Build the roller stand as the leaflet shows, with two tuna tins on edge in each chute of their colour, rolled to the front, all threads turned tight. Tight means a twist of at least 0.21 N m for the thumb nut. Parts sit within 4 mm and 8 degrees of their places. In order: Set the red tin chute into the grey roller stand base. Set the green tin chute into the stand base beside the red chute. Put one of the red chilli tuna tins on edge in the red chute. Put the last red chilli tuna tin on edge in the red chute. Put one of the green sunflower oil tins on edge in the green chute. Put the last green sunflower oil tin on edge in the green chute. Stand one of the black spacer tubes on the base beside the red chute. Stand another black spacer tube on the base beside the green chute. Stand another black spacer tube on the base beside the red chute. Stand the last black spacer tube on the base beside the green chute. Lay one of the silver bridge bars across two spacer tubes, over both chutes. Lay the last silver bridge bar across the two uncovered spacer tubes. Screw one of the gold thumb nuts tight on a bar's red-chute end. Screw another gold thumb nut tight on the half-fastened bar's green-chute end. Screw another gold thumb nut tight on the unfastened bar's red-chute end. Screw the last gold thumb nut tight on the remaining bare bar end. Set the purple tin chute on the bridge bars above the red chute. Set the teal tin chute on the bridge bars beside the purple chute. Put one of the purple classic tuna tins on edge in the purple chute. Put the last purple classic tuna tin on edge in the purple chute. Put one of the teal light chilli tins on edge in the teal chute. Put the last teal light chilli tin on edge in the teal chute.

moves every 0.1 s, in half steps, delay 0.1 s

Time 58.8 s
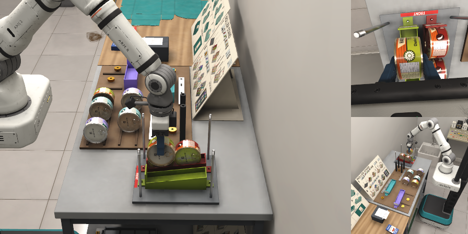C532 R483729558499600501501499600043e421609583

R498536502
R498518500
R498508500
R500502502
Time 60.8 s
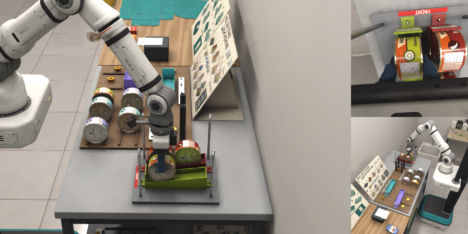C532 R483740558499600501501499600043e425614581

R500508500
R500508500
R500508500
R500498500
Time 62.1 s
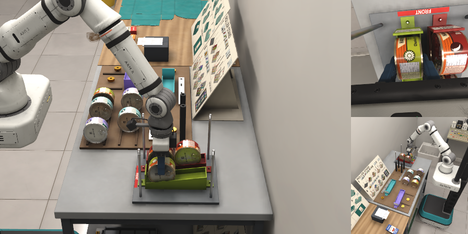C532 R483742558500600500501500600043e426615581

hold
hold
hold
hold
R498472500
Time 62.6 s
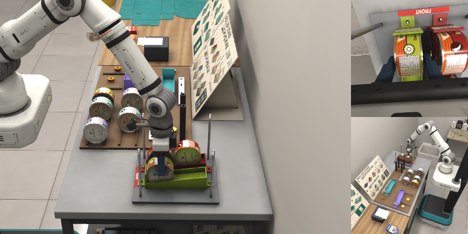C532 R483742558500600501501499600052e426615581

R498442502
R496414506
R491402517
R481404537
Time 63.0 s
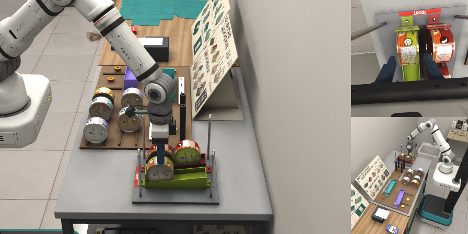C532 R482725559501600500501500600052e418605585

R470416558
R461436577
R456454589500500502505
R454466593
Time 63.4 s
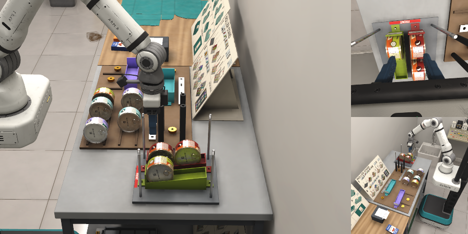C532 R474711575500600500501500600052e406594595

R453472596
R451476598
R451480598
R451486598
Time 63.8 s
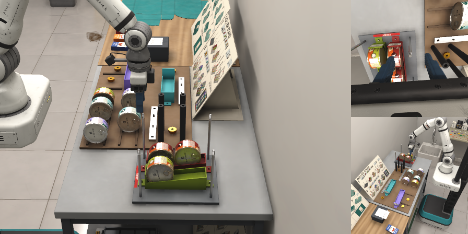C532 R463706596500600500501500600057e394586605

R451492600
R451500600
R453508600
R453518600
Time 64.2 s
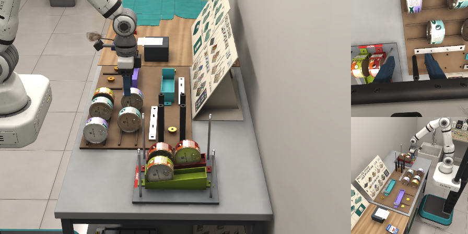C532 R452705617500600500501500600057e386583613

R451524600
R453530598
R455538595
R454544593
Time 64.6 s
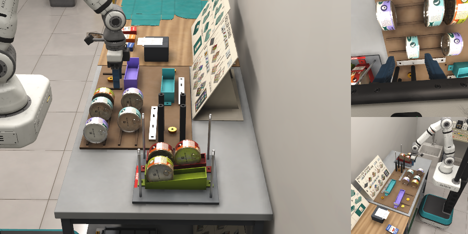C532 R442712638500600499501501600057e384583620

R454546591
R454546591
R454548591
R458546589
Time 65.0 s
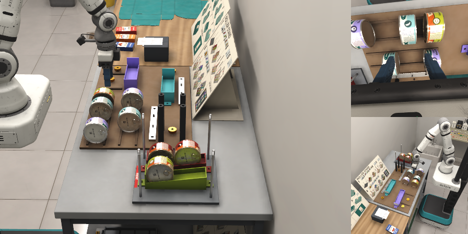C532 R432721657500600499501501600057e388586631

R462544581
R474544556
R486540531
R497526512
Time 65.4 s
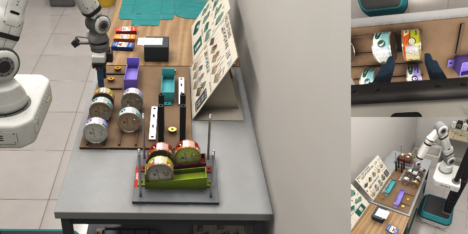C532 R425731669500600499501501600057e392590642

hold
hold
hold
R500524498
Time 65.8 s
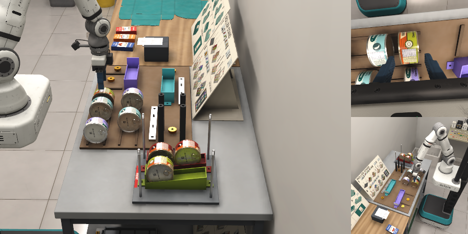C532 R425732670500600500501500600057e393591642

R500550498
R500560500
R500556500
R500540500
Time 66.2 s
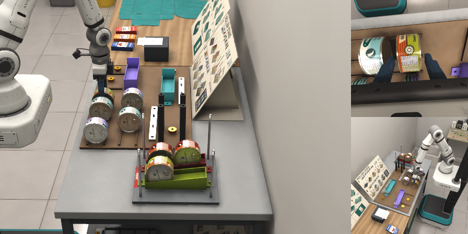C532 R425743670499600500501500600057e401598649

R500522500
R500510500
hold
hold
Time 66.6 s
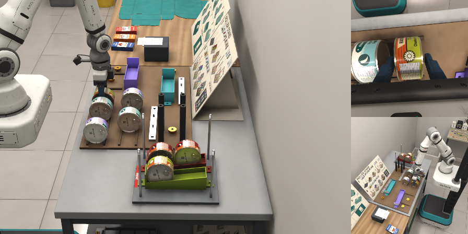C532 R426746670500600500501500600057e403600651

R500498500500500500479
hold
hold
hold
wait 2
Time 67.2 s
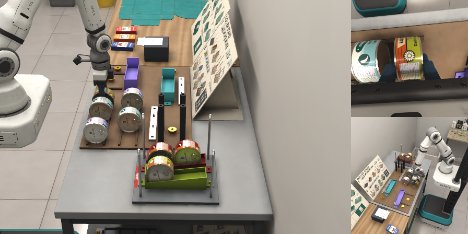C532 R426746670500600500501500600044e403600651

hold
hold
R500474500
R500444500
R500414498
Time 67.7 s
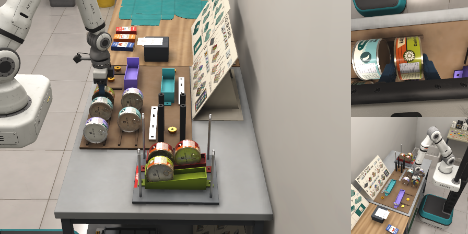C532 R426741670500600500501500600043e399596648

R502396494
R511390483
R522396468
R535412451
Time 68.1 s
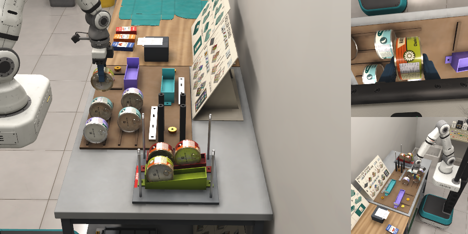C532 R428718666500600500501500600043e384585633

R546428437
R555444424
R558456414
R562464411
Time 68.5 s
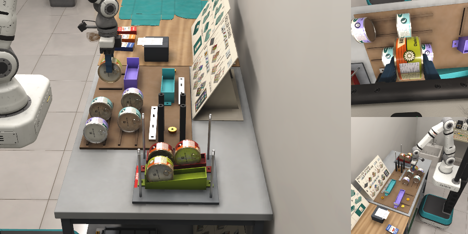C532 R439705650499600501501499600043e379582622

R562466411
R562470411
R562474409
R564480409
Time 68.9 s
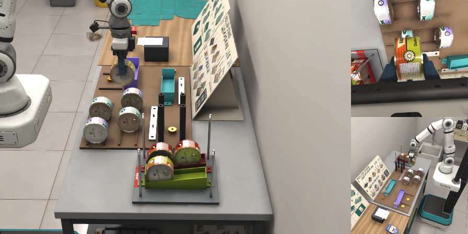C532 R452699632499600501501499600043e382582617

R566486407
R566494407
R566498407
R564504407
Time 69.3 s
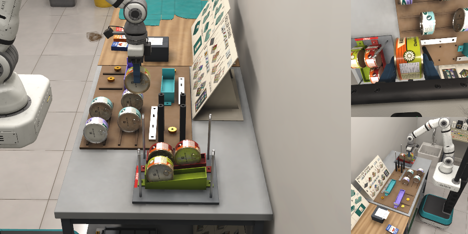C532 R466696612499600501501499600043e391585611

R564512407
R564520407
R564524409
R562528411
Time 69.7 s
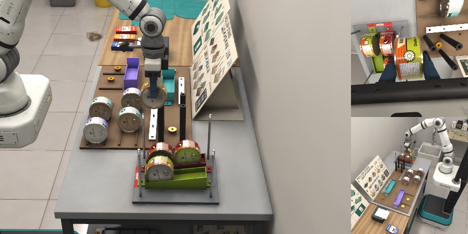C532 R480700592499600501501499600043e403591603

R560534412
R560536412
R560538412
R560538414
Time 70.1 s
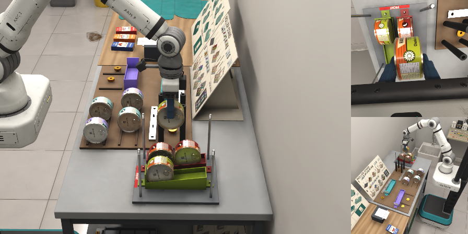C532 R493707573499600501501499600043e416601594

R558542418
R547556432
R533572452
R518582477
